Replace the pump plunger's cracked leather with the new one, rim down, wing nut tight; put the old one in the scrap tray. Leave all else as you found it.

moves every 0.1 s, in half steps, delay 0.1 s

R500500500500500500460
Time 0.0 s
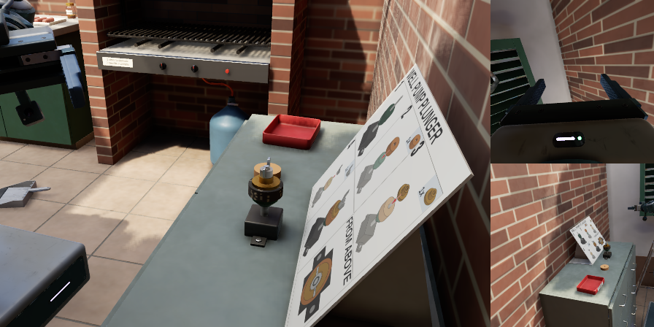C526 R451533337542516411591490541110e343503365

R505504507504504497460
R515510518511512494460
R529518532521520493473
R541526544529526489500
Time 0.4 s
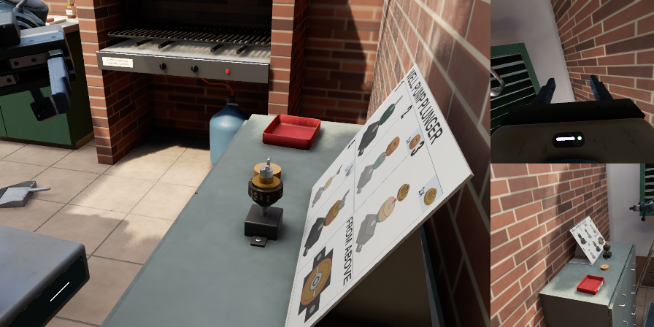C526 R453534340537520409593485535054e347501367

R547530555534532485500
R552534563536536484500
R555536564538536484500
R555536564540536484500
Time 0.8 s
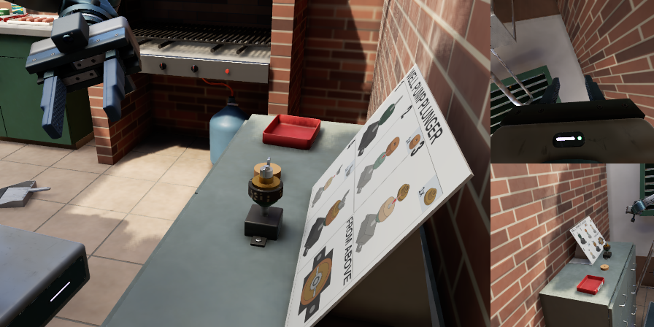C526 R462540351520538410595472510050e369494375

R553536565540536482500
R555536566538536482500
R555534568538536484500
R557534568540536484500
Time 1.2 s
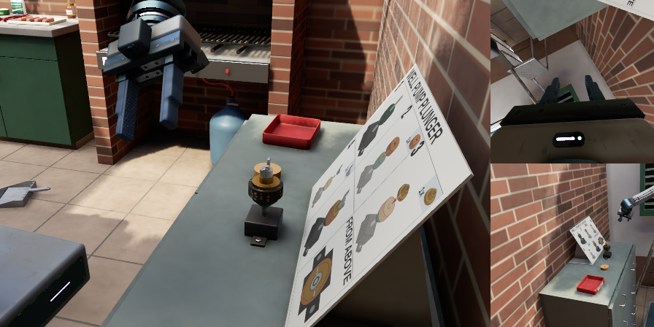C526 R475549367501565424587462469050e390493381

R557534568540536484500
R557534570540536484500
R559534570538536482500
R559534570538536482500
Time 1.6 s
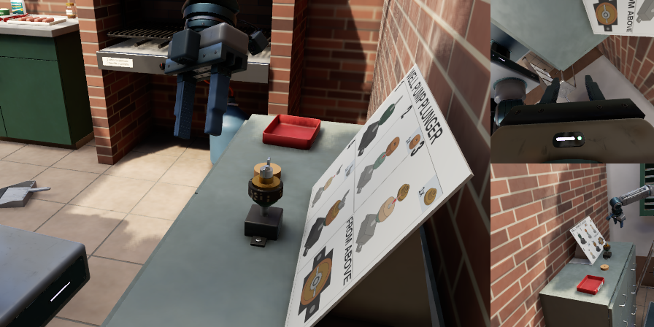C526 R486556381492583445572466439050e407496385

R560532572540536482500
R562530571540536482500
R559530568538534482500
R556528562536532484500
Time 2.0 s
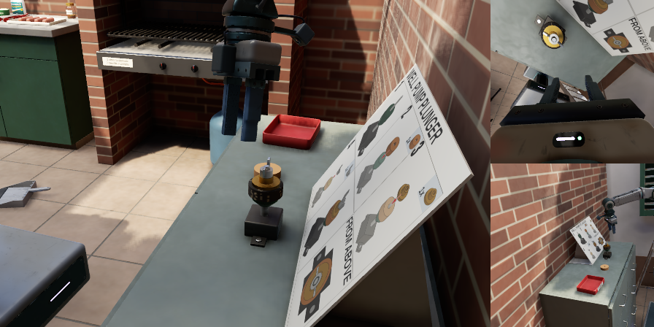C526 R500564399493597477545482412050e419500387

R546520549528526487500
R534514535521518489500
R520508523515512492500
R510506513509506495500
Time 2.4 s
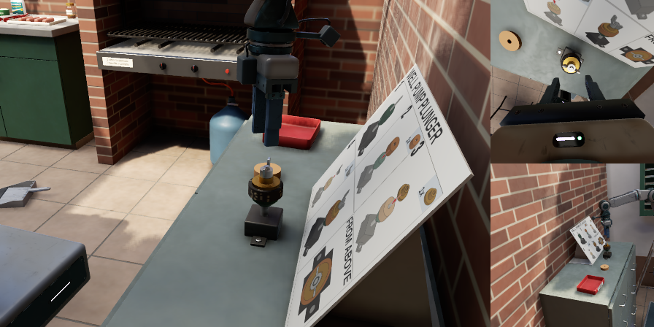C526 R509568409498600497527497404050e425503388

R507504505504504497500
R503500504
hold
R500500500
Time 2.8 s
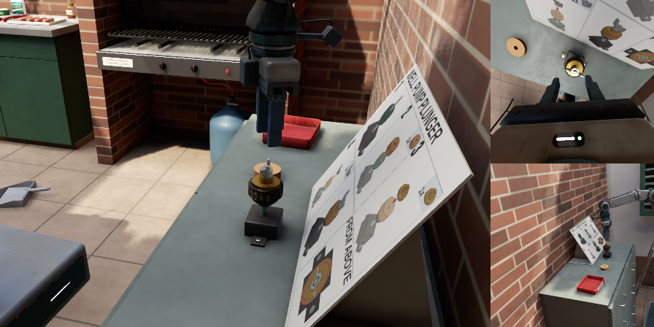C526 R510569411500600500524500403050e425503388

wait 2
R502502498
R516514485
R530528473
R535542466502502500500
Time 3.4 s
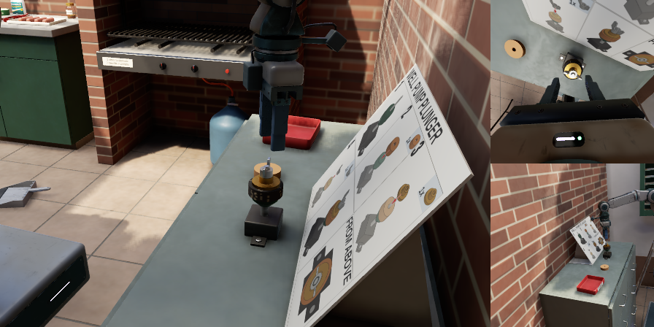C526 R513571409500600500524500403050e427503387

R534548468
R523546478
R511542492
R495524509
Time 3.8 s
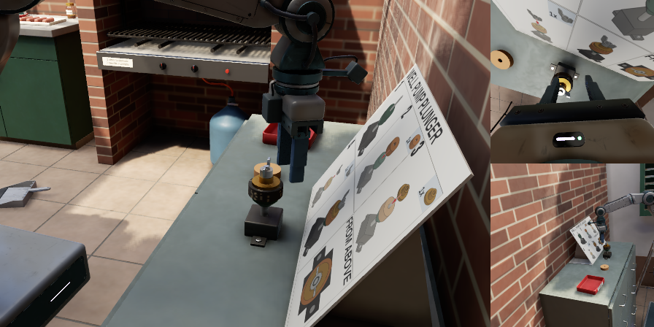C526 R519581403500600501524501403050e433507386

R485508519
R473500518
R463498512
R455498499
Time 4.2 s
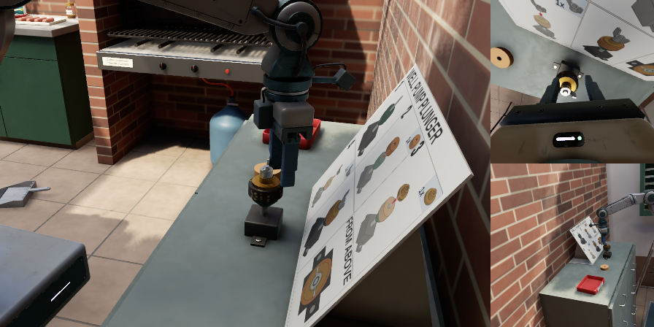C526 R515583406500600500524500403050e431506387

R451498487
R459498472
R476498461
R500498460
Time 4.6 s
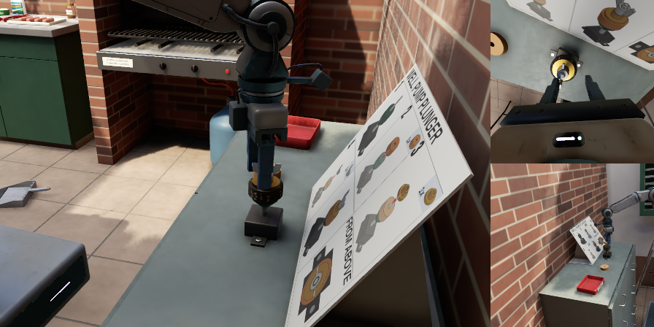C526 R507583403501600500524500403050e423501385

R519500465
R536500474
R547500487
R550500508e543524514
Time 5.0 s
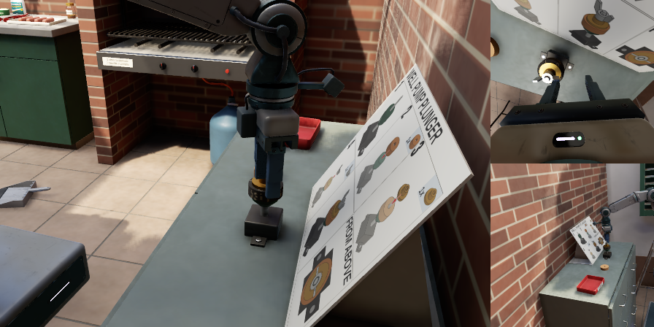C526 R510583397500600501524501403050e425502383

R546500523
R528500536
R508498539
R485498537
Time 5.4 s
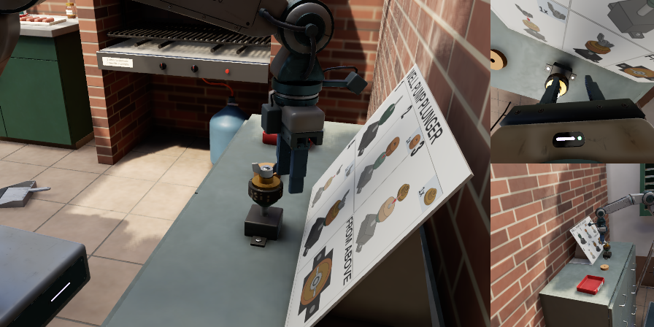C526 R519583402500600500524500403050e433507386

R468500531
R454500515
R449500500
R453498481
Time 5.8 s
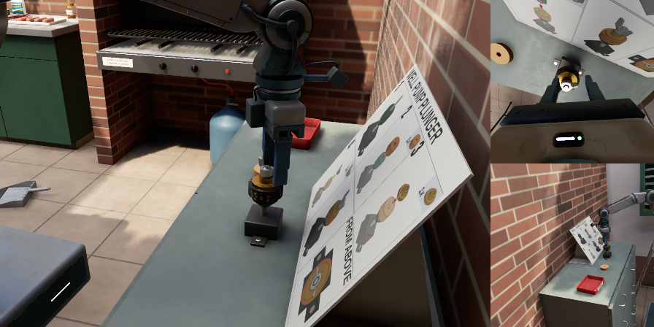C526 R512583406500600500524500403050e428504387

R466498467
R486498460
R508500460
R527500467
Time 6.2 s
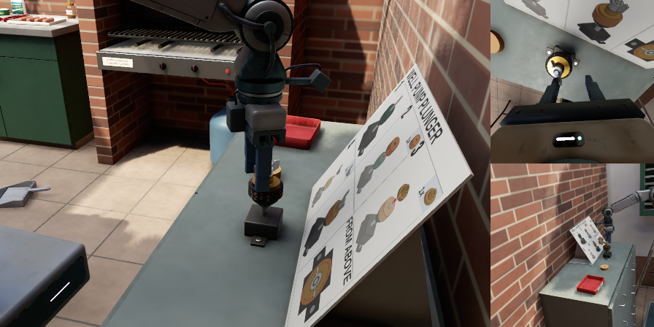C526 R506583400500600501524500403051e422501385

R543500477
R550500494
R550500512498502500500
R539500530
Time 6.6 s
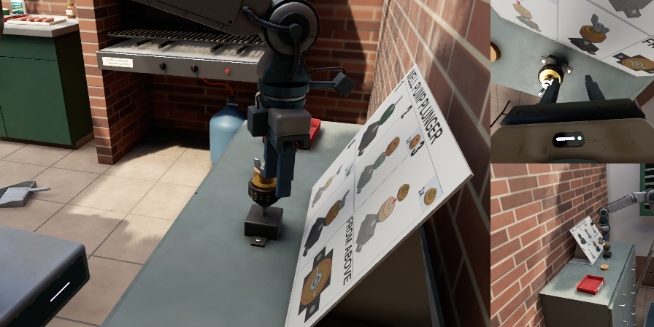C526 R515583397500600500524500403050e428504384

R521500541
R496498541
R479498534
R463500522
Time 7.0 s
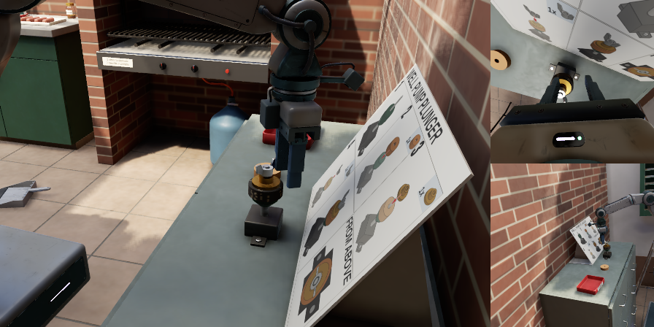C526 R518582404500600500523500403050e433507387

R451500510
R450498492
R456498475
R474498462
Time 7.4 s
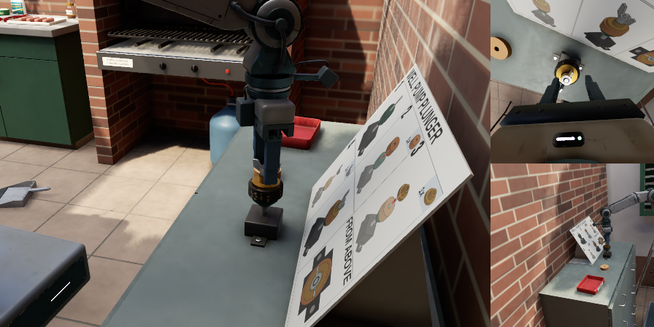C526 R510582406500600500523500403050e425503387

R494500458
R517500463
R534500468
R547500487
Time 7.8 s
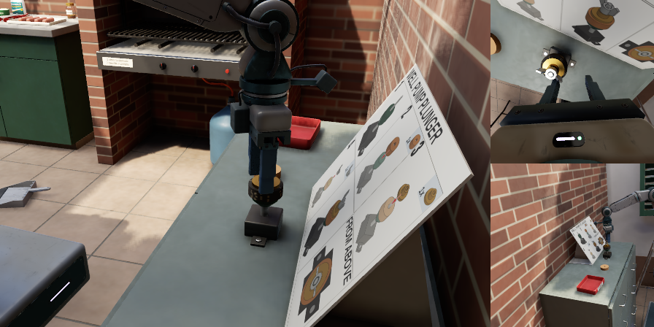C526 R508582399500600500524500403051e423501384

R551500504
R544500522
R532500536
R508500541
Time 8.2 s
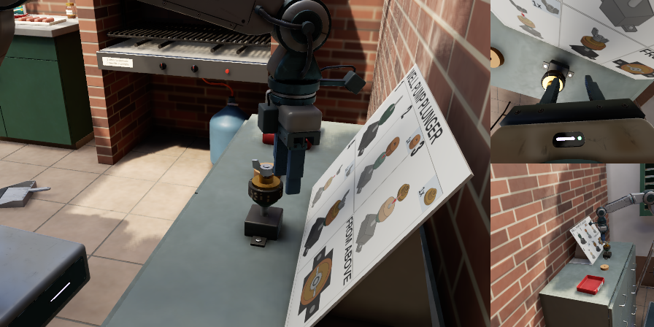C526 R517582398500600500523500403050e431506385

R490500540
R470500529
R456500519
R449498500
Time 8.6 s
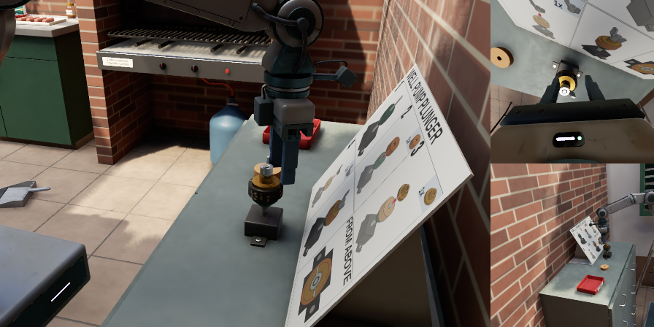C526 R515582406500600500523500403050e431506388

R451498483
R464500467
R481500458
R506500461
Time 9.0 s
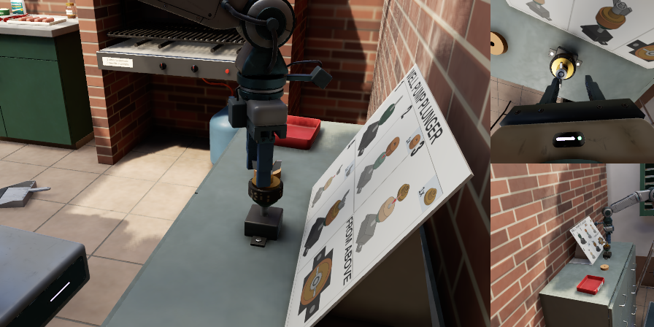C526 R506582402500600500523500403050e422501386

R523498464
R541498477
R549500492
R549500513
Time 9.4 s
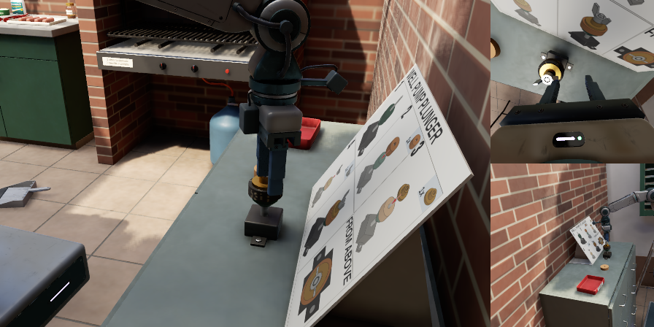C526 R512582397500600500524500403050e426503384

R541500528
R522500539
R503500542
R479498536
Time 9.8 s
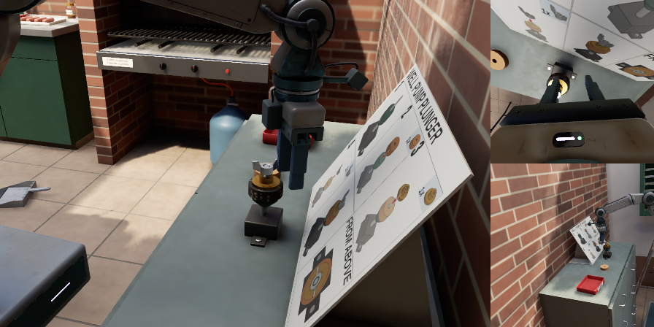C526 R519582401499600500523500403050e433507386

R464500526
R453500509
R450500492
R460498474
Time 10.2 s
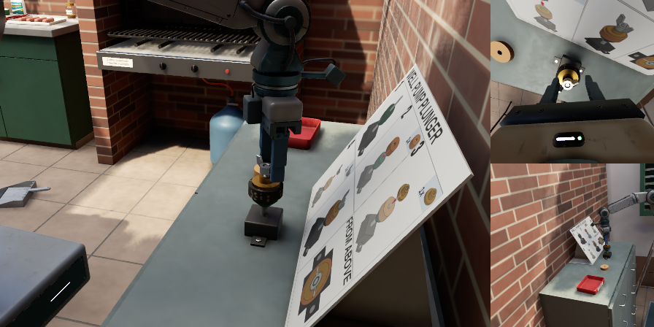C526 R511582406500600500523500403050e428504387

R473500470
R494502499
R511504531
R520506535
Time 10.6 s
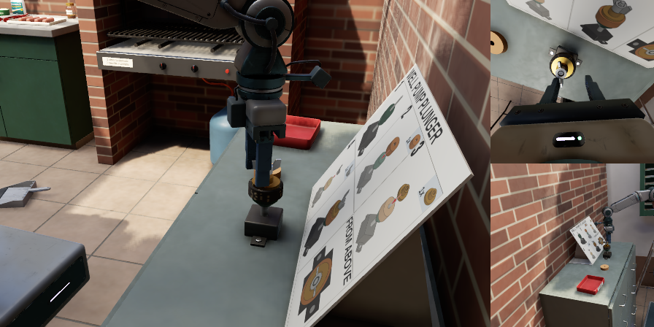C526 R507582404500600500523500403050e422501386

R522506523
R516502510
R509502505
hold
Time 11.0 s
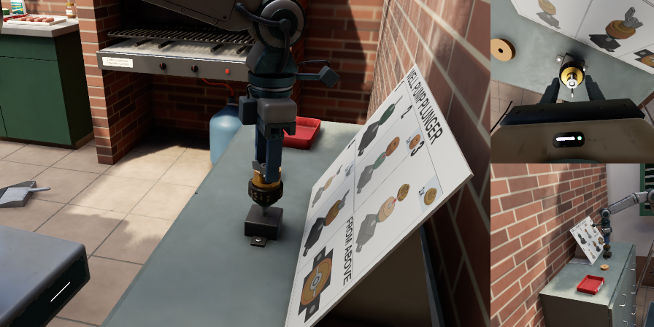C526 R510583409500600500523500403050e427504388

hold
hold
R500498500500500500460
R500498500500500500460
R500500500500500500468
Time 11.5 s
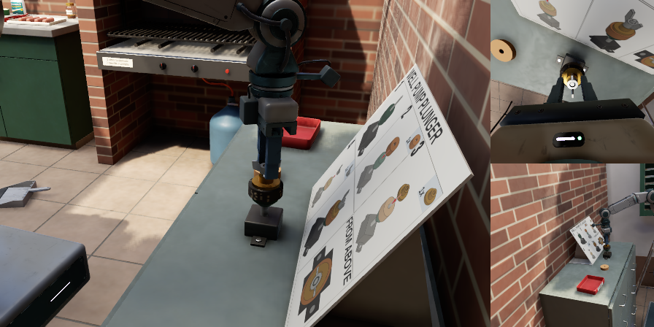C526 R511583409500600500523500403020e427504388

hold
R500490500
R500470500
R498452498
